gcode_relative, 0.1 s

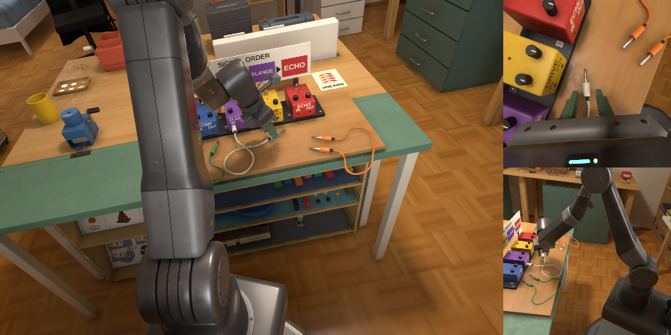R 600 3 51, 27 -24 -93, -66 -76 0, 32. Camera -105 -208 631, 66 27 -70, 26 -96 -13

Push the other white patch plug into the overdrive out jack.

G91 G1 X1.4 Y-1.4 Z-5.1
